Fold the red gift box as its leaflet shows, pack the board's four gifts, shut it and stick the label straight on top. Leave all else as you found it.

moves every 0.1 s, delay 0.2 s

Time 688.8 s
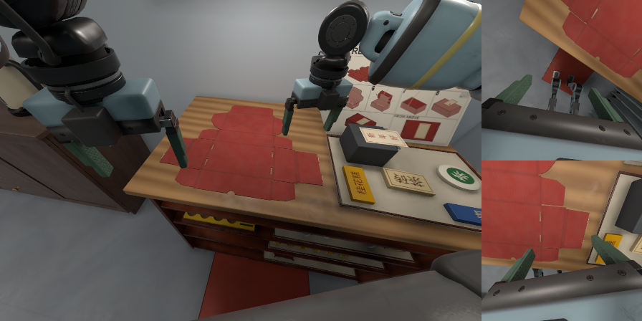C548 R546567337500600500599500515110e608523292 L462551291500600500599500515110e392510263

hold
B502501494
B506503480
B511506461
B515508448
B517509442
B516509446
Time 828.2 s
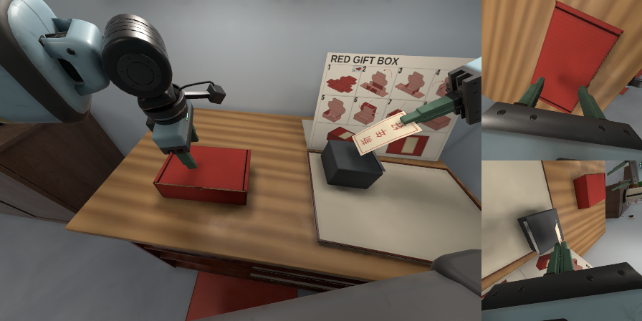C548 R594552326430571512431429512000e646537247 L473569317505598521507521402066e401511270

R500483500
R500468500
R500475500
hold
R500500500
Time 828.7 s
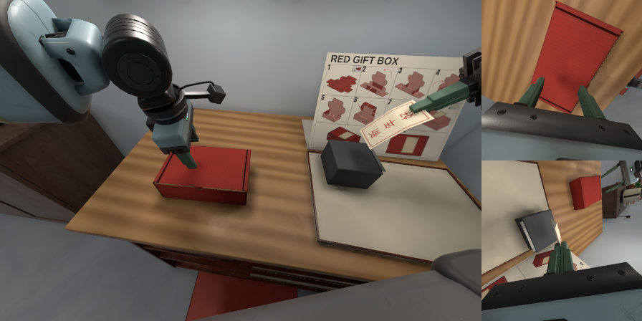C548 R594544326430570512431429512000e645536249 L473569317505598521507521402066e401511270

R500500500
B499501499
B494504494
B485511485
R500499498501500499500 B474518475
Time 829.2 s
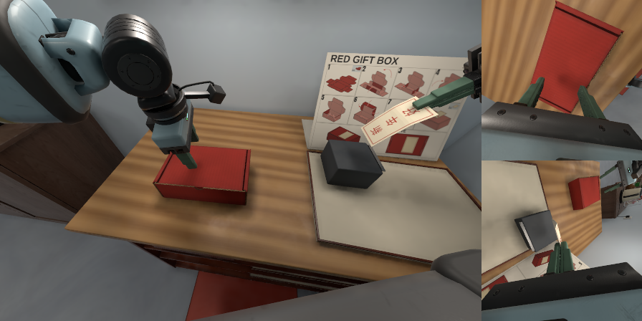C548 R594544325430570512431429512000e645535250 L473569317505598521507521402066e401511269

B464525466
B456531459
R499499498 B452534454
B451535453
B453534454
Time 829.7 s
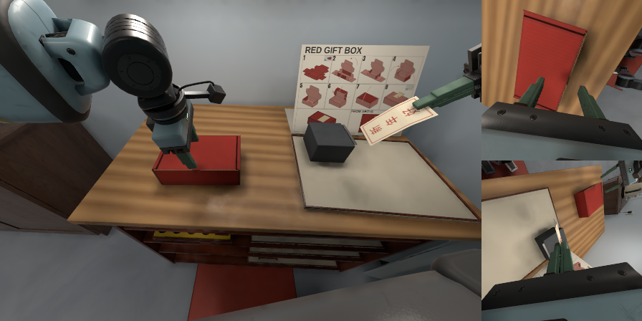C548 R594544326430571512430429512000e645535255 L473569317505598521507521402066e401511271

B457532457
B462528462
B470521471
B481513481
B492505492
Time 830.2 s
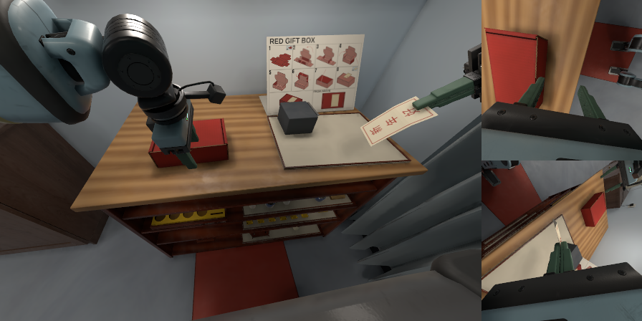C548 R594543326431571512430429512000e645535253 L473569317505598521507521403066e402511271

hold
hold
hold
hold
hold
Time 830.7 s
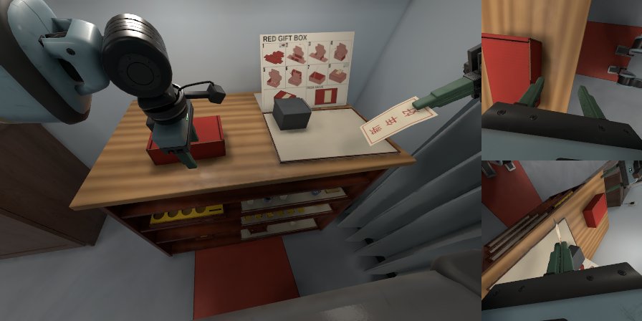C548 R594544325431571512430429512000e645535249 L473569317505598521507521402066e401511269

hold
R474504505501506504500 L491498516500500497490
R448507509502513508500 L482496531500499494480
R438509511502515509500 L477496537500499492500
R438508512503516510500 L478496537501499492488e492511499
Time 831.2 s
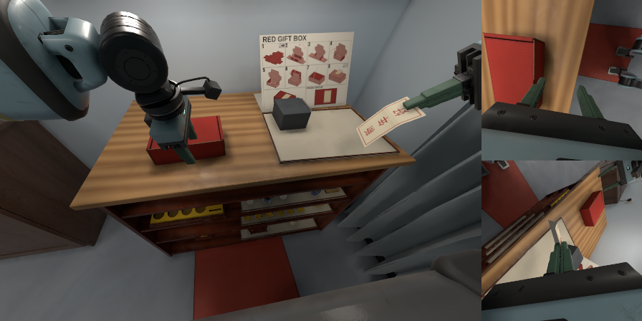C548 R587545327429568517434427515000e644536249 L470568321508597521508521402054e400512270

R439508512504516510500 L479495536501499493500e496510501
R440508512505516510500 L480495536501499493490e499510503
R445508512505515509500 L481496533501499493500e501509504
R450507511504513508500 L483497530501499494500e503509505
R456506509504512507500 L485497527500499495490e506508506
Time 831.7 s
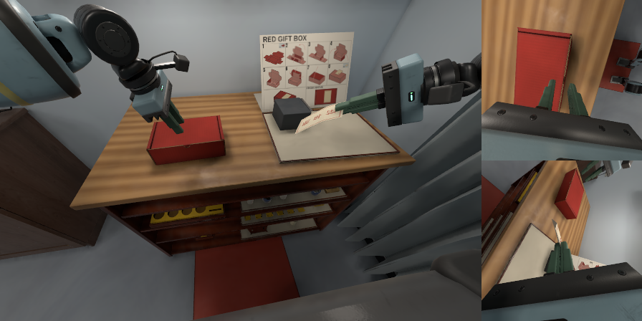C548 R555549334427554542453416526000e644537252 L459566341521595522513520403025e397519270

R461504508505511507500 L486496524500499495500e506506505
R464504508505511506500 L487497522501500496500e507506506
R464504508505510505500 L488497522501500496492e509504506
R462505508505511505500e476515535 L487497523501499495500e511504508
R461505508506512506500e470529538 L486497525500499495500
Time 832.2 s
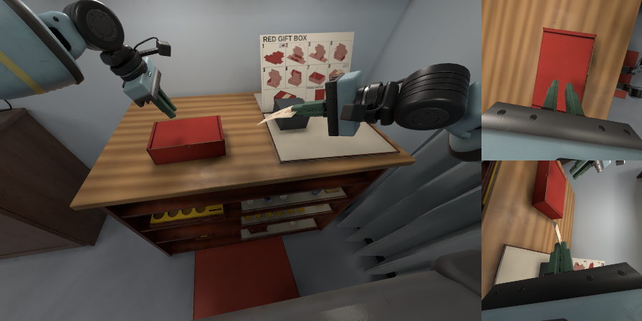C548 R533552339432542561469409527000e637536265 L452564354530593522515519403008e400522273

R459505510506513506500e461535541 L486497525500499495495
R453505511508515507500e446535545 L488497523501499496500
R446505512510518507500 L489498518501499497500
R443506511511519507500 L493499510
R444507510511519506500
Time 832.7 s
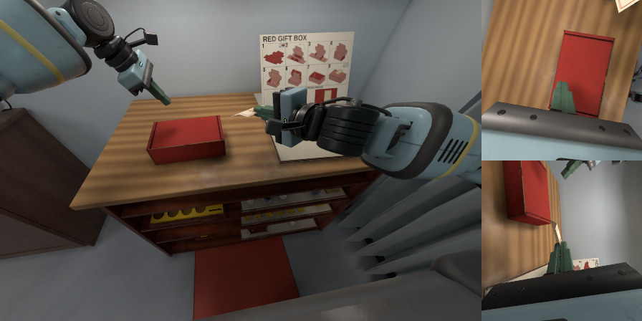C548 R509555344446527579484404522000e618550286 L445562367538590523518517403000e409525278

R444507508512519505500e412526521 L501500500500500500500
R445508506512519504500e413519511
R448511505510515503500e422514503 L500500500
R454516504507511501500e436511496
R461520505503506500500e452509493
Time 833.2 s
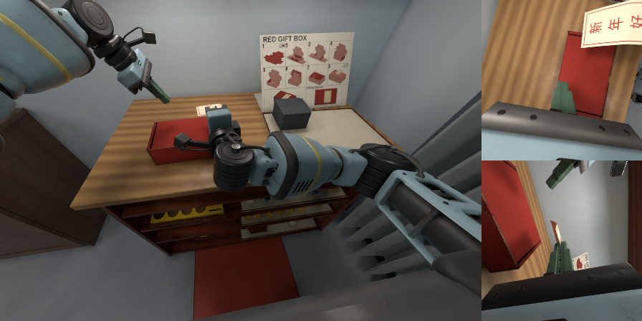C548 R477560348476503597500400503000e566567301 L444562368538589523519517403000e413526280

R469519505e466506493
R483513504
hold
R500501501
hold
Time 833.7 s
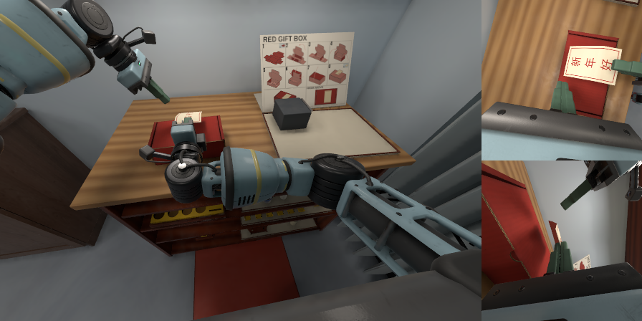C548 R463567350481500598501400500000e551570298 L444562368538589523519517403000e413526280

hold
hold
R501500501
L500500501
R500500501
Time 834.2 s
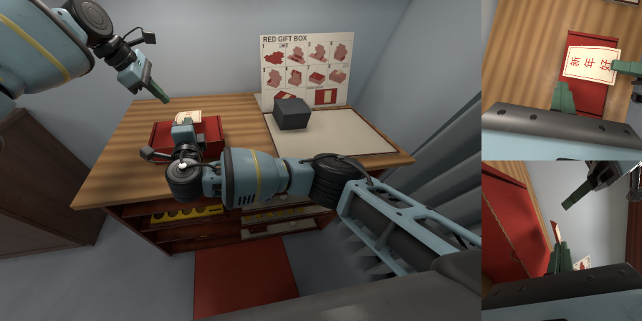C548 R463567350481500598500400500000e551570298 L444562368538589523519517403000e413526280

hold
hold
R500502500 L502501500
R501510500 L514509502
R501519499 L528519503
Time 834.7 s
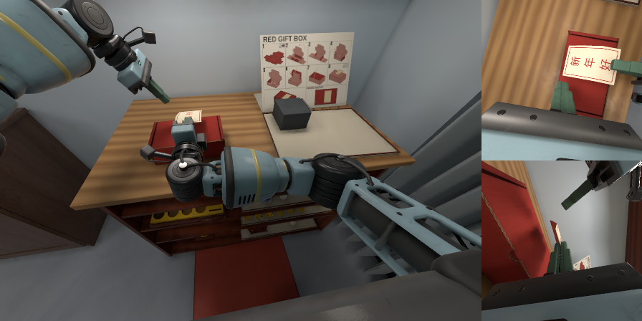C548 R464567351481500598500400500000e551570299 L444562368538589523519517403000e414526280

R501523499 L534524504
R501522499 L533524505
R500514499 L525526504
L515527503
L506524501
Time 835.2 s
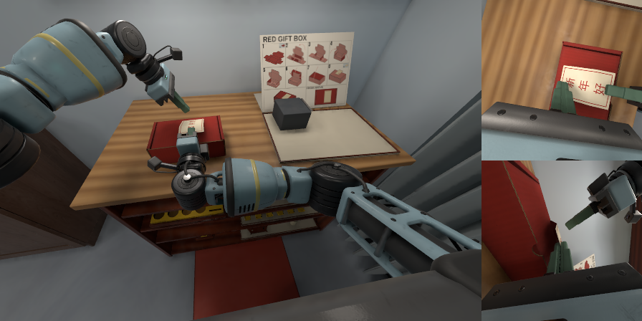C548 R464577350481500598500400500000e551575297 L458573370538589523518517403000e419530282

R500499500500500500512 L502517500
L500509500
R500498500
R500498501
R500498499
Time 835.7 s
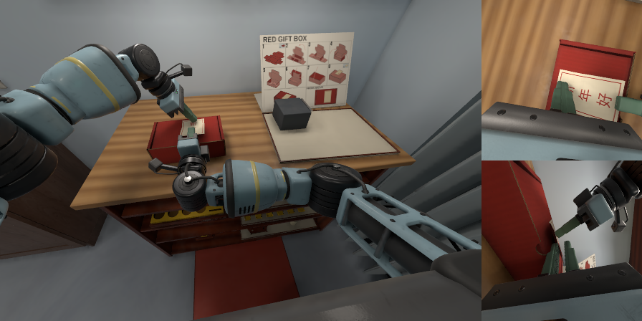C548 R464577350481500598500400500012e551575297 L461581371539589524519518403000e420536283

R502500492e501499501
R504500484e502501500
R505500479e503503499
R508499478e506504499
R522494478e518503502
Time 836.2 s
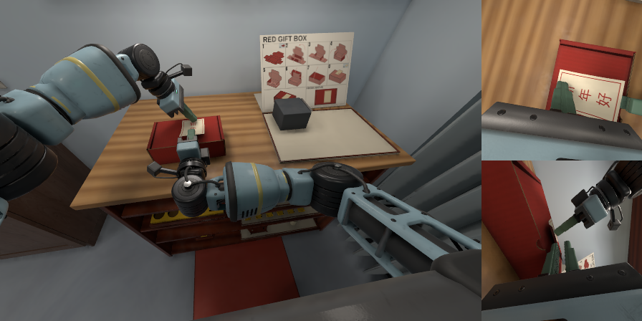C548 R465576345481500598500400500012e552575297 L461581371539589523519517403000e420536283

R536489479e531500504
R544486480e538497504
R542485482
R527490488
hold
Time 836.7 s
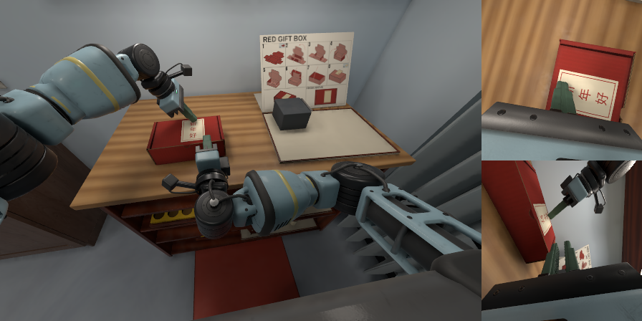C548 R483571332480500598500400500012e568575298 L461581371538589523519517403000e420536283

R501500501
hold
L500502500
L500496499
L501490497
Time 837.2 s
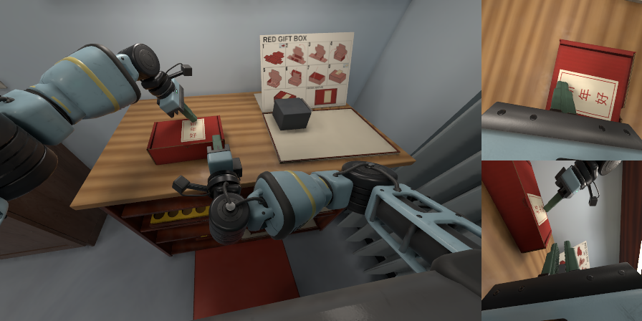C548 R485570331481500598500400500012e570575298 L461581371539589524519517403000e420536283

L502489490e486490496
L503494483e476490491
L503498479
L504500480
L502504487
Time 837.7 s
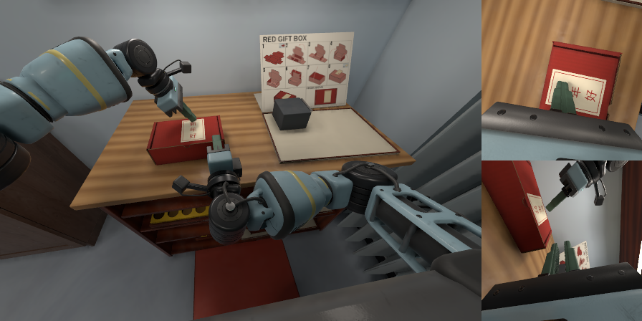C548 R485570331481500598500400500012e570576298 L462578365538589524519517403000e414533281

L501508495
L501511499
L500510500
L500506500
L500502500
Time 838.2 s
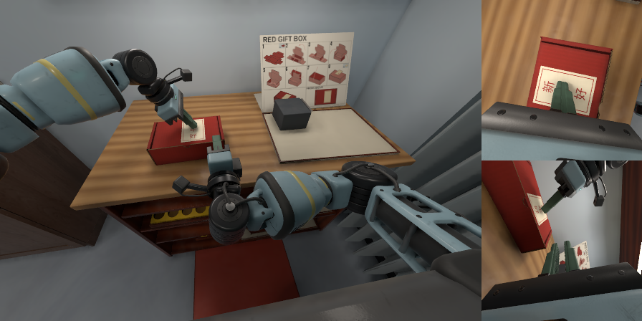C548 R485570331481500598500400500012e570575298 L463582361538589523519517403000e407533279

L500495499
L500489497
L501489490
L503494483
L504497480e484494491
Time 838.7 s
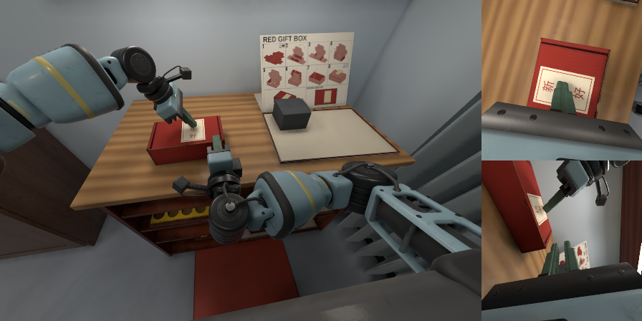C548 R485570331481500598500400500012e570575298 L463579360538589523519517403000e407533278

L504500481e486495492
L503504488e491497494
L501508496
L500511500
L500511500
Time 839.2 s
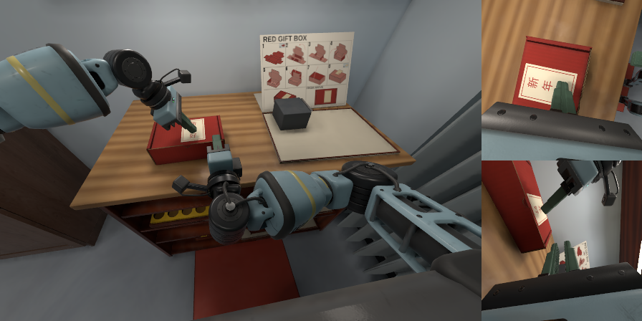C548 R485570331481500598500400500012e570575298 L465579351538589524519518403000e400530275

L500506500
hold
hold
R500500500500500500507 L498488499
R500500500500500500514 L495474496500500500513
L484468488
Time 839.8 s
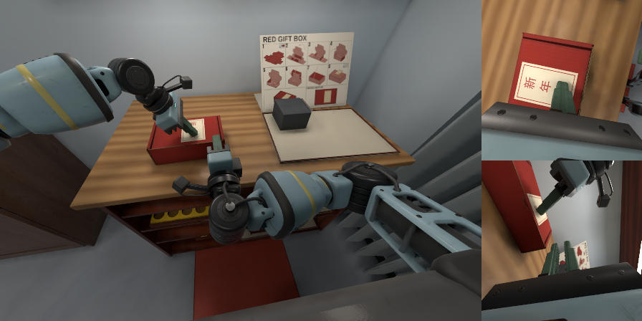C548 R485570331481500598500400500012e570575298 L465582352539589523519517403000e400532275

R500500500500500500507 L472471479500500500522
L464473474e468487474
R499500500500500500507 L462474472500500500513e468488471
L462475472e470490470
L465478474e475494473
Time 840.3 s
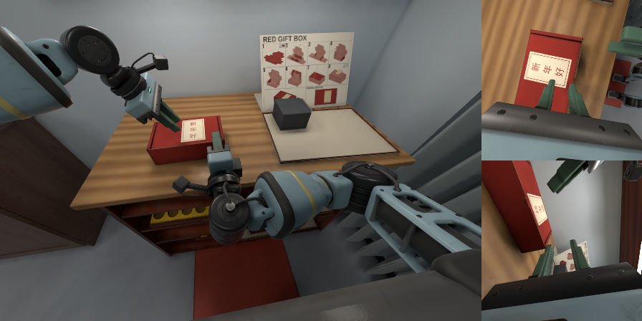C548 R485570331481500598500400500033e570575298 L454568344538589524519518403027e390526267

L478484484
L493496494
hold
hold
hold
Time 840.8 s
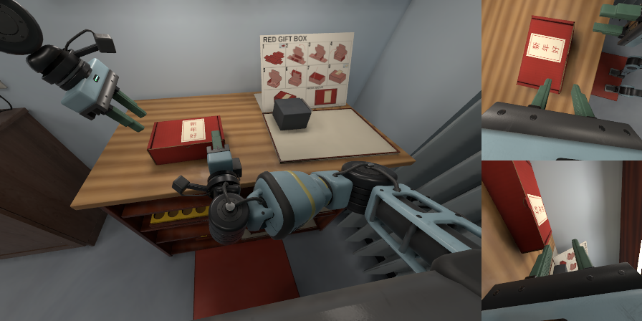C548 R485570331481500598500400500040e570575298 L440558333539589524519518403040e379523255

hold
R500500499
hold
hold
hold
hold
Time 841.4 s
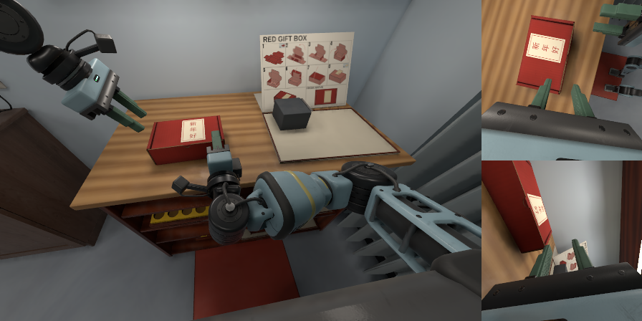C548 R485570331481500598500400500040e570575298 L440558333538589524519517403040e379523256

hold
hold
hold
hold
hold
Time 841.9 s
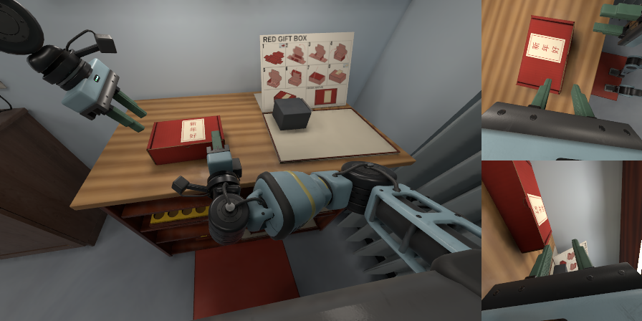C548 R485570331481500598500400500040e570575298 L440558333538589524519517403040e379523256

hold
hold
hold
hold
hold
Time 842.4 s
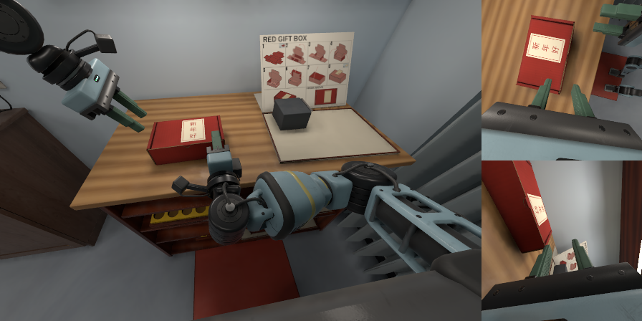C548 R485570331481500598500400500040e570575298 L440558333538589524519517403040e379523256

done
